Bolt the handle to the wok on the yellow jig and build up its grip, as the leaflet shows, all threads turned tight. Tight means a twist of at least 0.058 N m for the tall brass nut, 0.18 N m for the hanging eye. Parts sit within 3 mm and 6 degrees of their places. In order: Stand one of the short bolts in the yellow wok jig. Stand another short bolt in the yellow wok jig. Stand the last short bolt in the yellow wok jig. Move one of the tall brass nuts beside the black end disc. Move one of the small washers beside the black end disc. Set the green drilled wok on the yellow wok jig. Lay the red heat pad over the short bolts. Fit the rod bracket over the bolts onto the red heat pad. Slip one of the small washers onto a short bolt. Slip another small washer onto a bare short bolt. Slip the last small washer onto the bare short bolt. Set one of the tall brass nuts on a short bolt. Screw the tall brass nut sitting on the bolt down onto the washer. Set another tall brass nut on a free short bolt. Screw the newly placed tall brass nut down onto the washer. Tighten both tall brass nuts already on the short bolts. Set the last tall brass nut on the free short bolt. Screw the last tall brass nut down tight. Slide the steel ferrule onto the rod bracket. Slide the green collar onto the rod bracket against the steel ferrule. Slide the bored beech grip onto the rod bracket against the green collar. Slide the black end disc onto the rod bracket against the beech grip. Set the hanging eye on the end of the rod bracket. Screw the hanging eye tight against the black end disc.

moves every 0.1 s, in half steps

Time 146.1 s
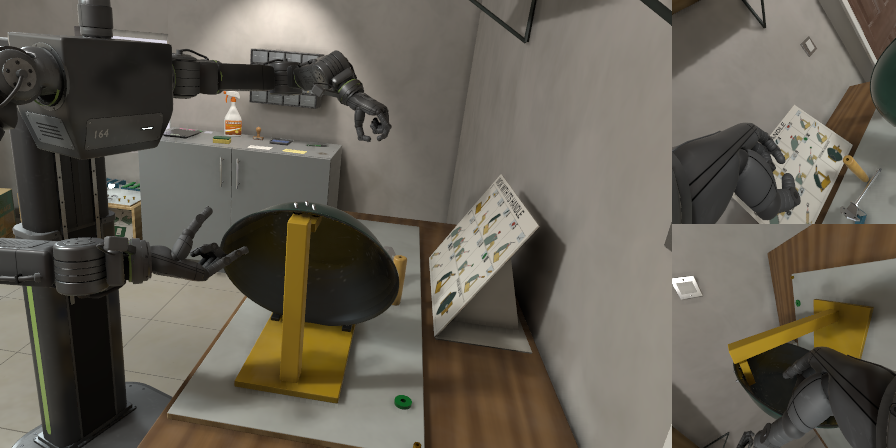C519 R461574434561447559568573495048t513496605i513578607m505536563r492534556l482533550e344580427 L523551535521597486419526552007t514474590i515446592m505463562r492466555l482468550e463526622

R518536519461492481500t500504500
R519538521460490479500t500505500i500503498
R519538521460490479500t500505500i500503498
R520538523460490479500t500505500i500508498
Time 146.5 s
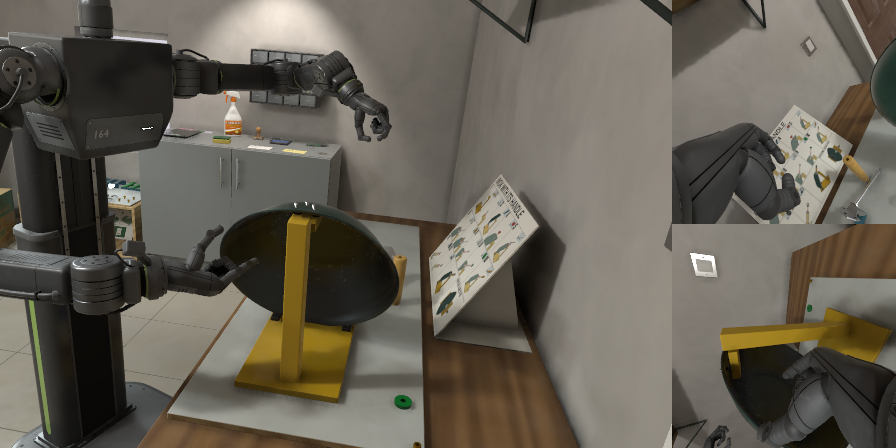C519 R464581438550457575578560482042t513503604i513577607m505536563r492534556l482533550e351585432 L523551535521597486419526552007t514474590i515446592m505463562r492466555l482468550e463526622

R520538523457490478500t500504500
R520538527457490478500t500504500
R518540531457490478500t500504500
R517542537460490479500t500504500
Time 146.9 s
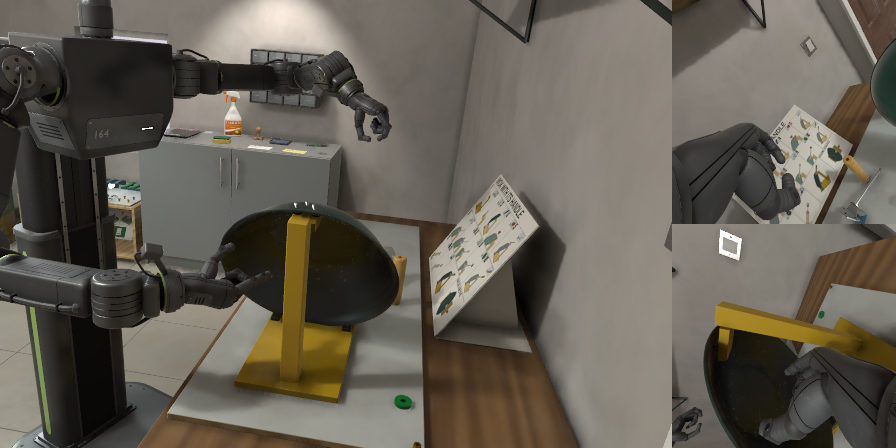C519 R468589443541472587586544474040t513507604i513584606m505536563r492534556l482533550e357588435 L523551535521597486419526552007t514474590i515446592m505463562r492466555l482468550e463526622

R515544538460490479500
R517544539460490479500t500503500
R518544541458490480500
R518542541458490480500t500502500
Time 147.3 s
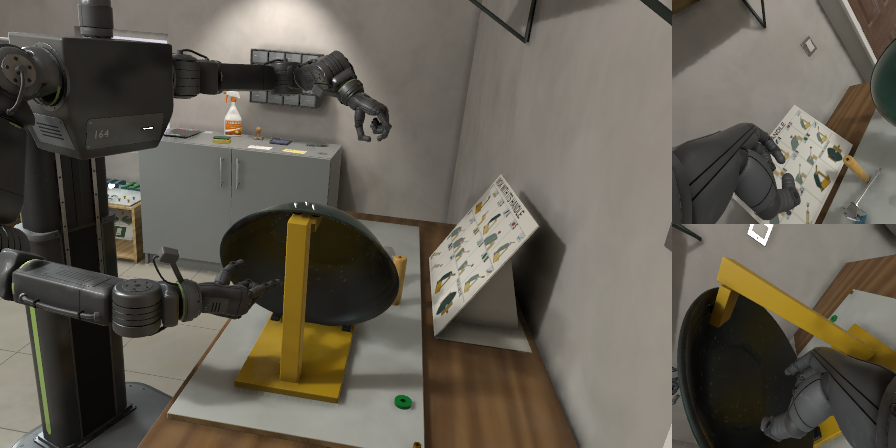C519 R471597450533490594592526471037t513510605i513584606m505536563r492534556l482533550e363590440 L523551535521597486419526552007t514474590i515446592m505463562r492466555l482468550e463526622

R518542541458490480500t500502500
R521542539457490478500
R526542536458490480500t500502500
R534540533460490479500t500502500
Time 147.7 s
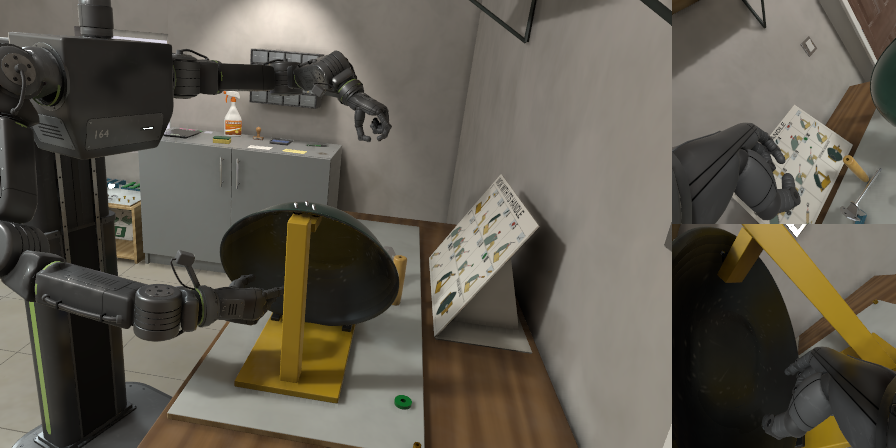C519 R475605457527510596596508472035t513512604i513584605m505536563r492534556l482533550e369591443 L523551535521597486419526552007t514474590i515446592m505463562r492466555l482468550e463526622

R542538527460490479500
R550536524458490477500
R552536523457490478500t500501500
R553536522457490478500
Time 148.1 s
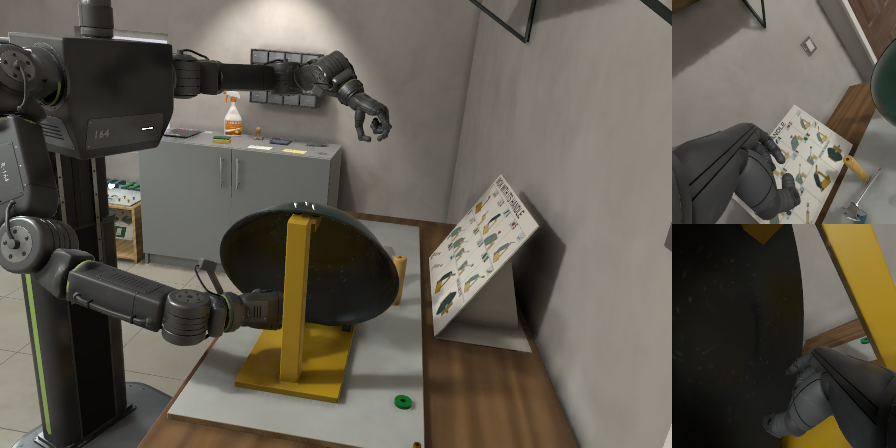C519 R483612461524529593597489479034t513514604i513584605m505536563r492534556l482533550e380590447 L523551535521597486419526552007t514474590i515446592m505463562r492466555l482468550e463526622

R553536522457490478500t500496500
R551534526461492481500t501508499i500489502m500500499r500500499l500500499
R548536536465492483500t500499500i500499500m501500500r499500500l501500500
R539532541471494486500t500502500i500499499
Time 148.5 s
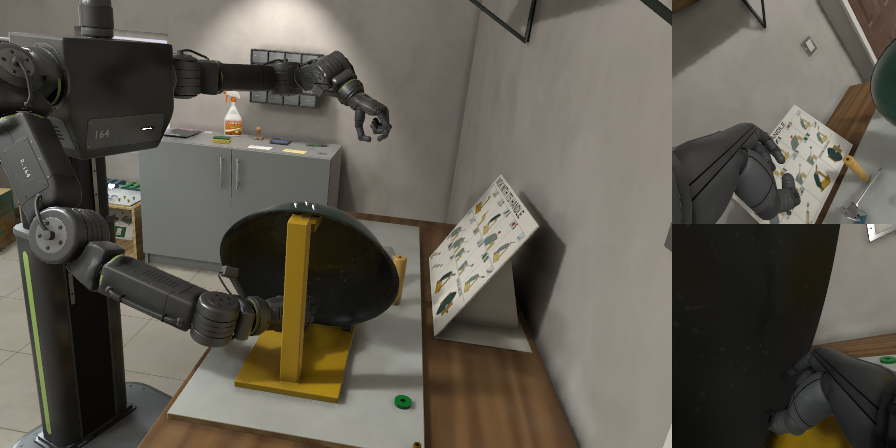C519 R491619465523545586596476487027t513516604i513576607m505536562r492534555l482533550e391586451 L523551535521597486419526552007t514474590i515446592m505463562r492466555l482468550e463526622

R527526544t499501500i499505498
R514518536t500501500i500504498
Rt500502500i500504498m499500500r501500500
Rt500502500i500504498
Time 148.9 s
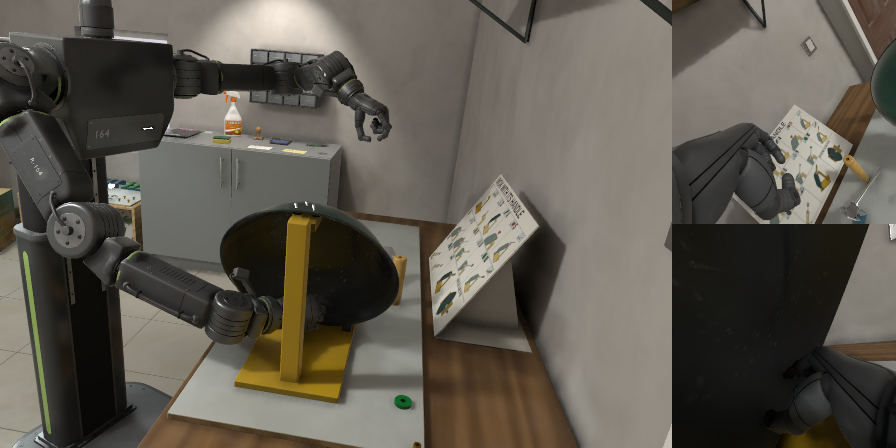C519 R495623471524550583595471491028t513516604i513577607m506536562r491534556l482533550e396584455 L523551535521597486419526552007t514474590i515446592m505463562r492466555l482468550e463526622

Rt500503500i500508498
hold
Rt500502500
Rt500502500
Rt500502500
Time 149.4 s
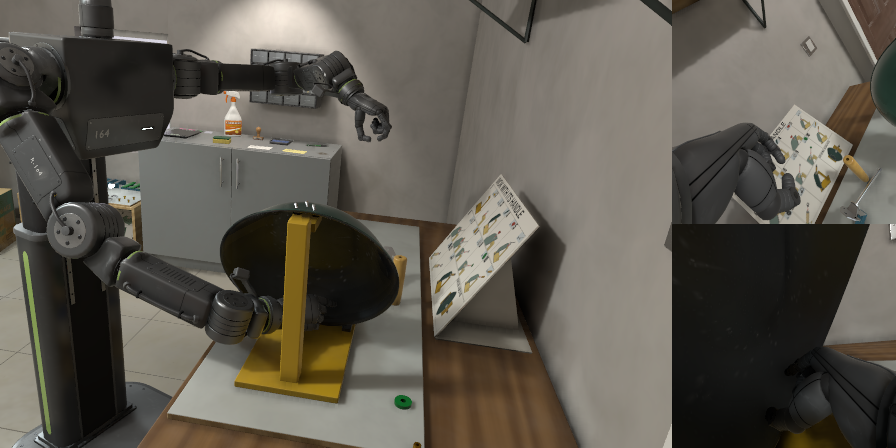C519 R495623471524551583595471491028t513520604i513583606m505536562r492534556l483533550e396584455 L523551535521597486419526552007t514474590i515446592m505463562r492466555l482468550e463526622

Rt500502500
hold
Rt500502500
hold
Rt500505499i500493502
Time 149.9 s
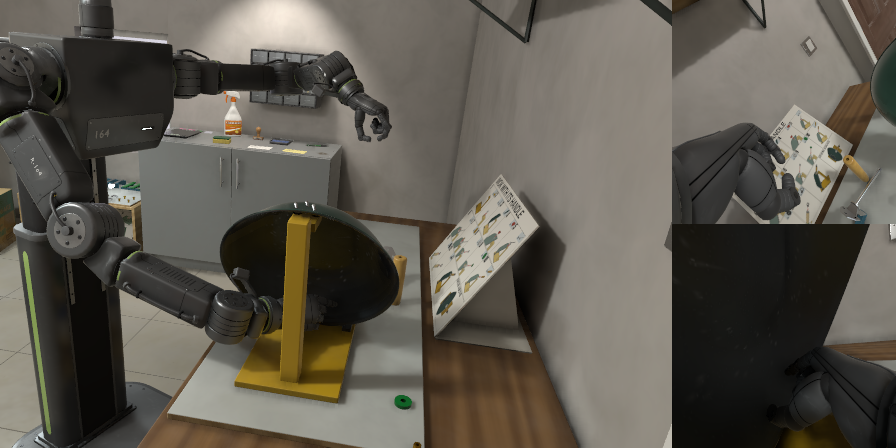C519 R495623471524550583595471490025t513522604i513584606m505536562r492534556l483533550e396584455 L523551535521597486419526552007t514474590i515446592m505463562r492466555l482468550e463526622

Rt502521493i501474502m500500498r500500498l500500498
Rt500499500i500500499m501500500r499500500l499500500
Rt499497502i499507498
Rt499492503i499512497m500500501r500500501l500500501
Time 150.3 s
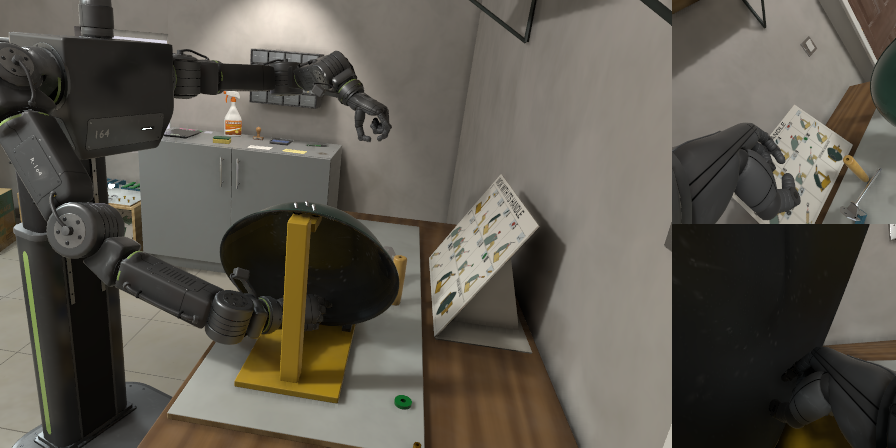C519 R495623471524550583595471490017t513527604i513575607m506536562r491534555l482533550e396584455 L523551535521597486419526552007t514474590i515446592m505463562r492466555l482468550e463526622

Ri500508497
Rt500503500i500504498
Ri500499499
Ri500495500
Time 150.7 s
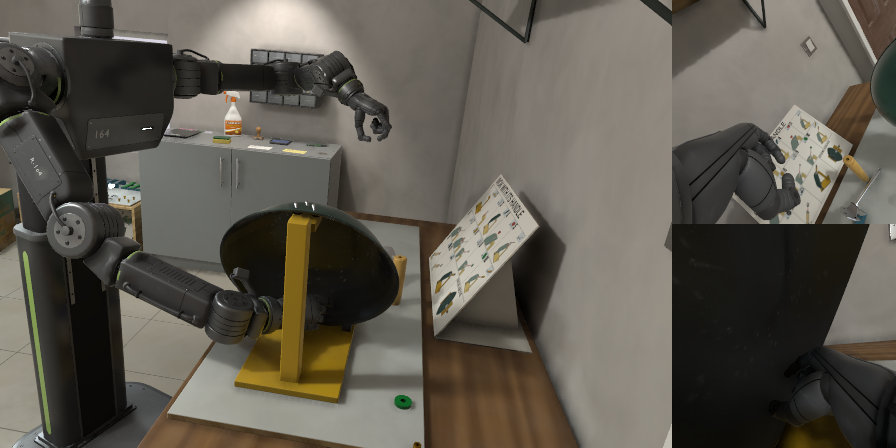C519 R495623471524550583595471490017t513528604i513578605m505536562r492534556l482533550e396584455 L523551535521597486419526552007t514474590i515446592m505463562r492466555l482468550e463526622

Rt500503500
Ri500495500
Rt500502500i500495500
Rt500502500i500495500
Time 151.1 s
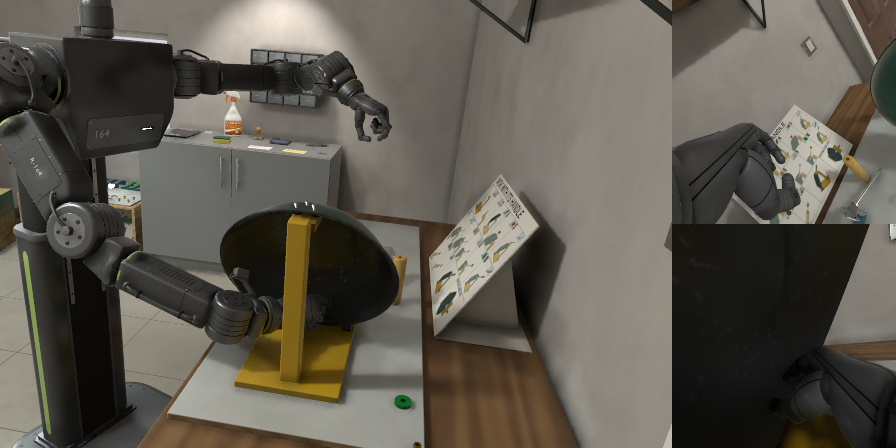C519 R495623471524550583595471490011t513531604i513571605m505536562r492534556l482533550e396584455 L523551535521597486419526552007t514474590i515446592m505463562r492466555l482468550e463526622

Rt500502500i500495500
Rt500503500i500495500
Rt500503500i500495500
Rt500503500i500495500
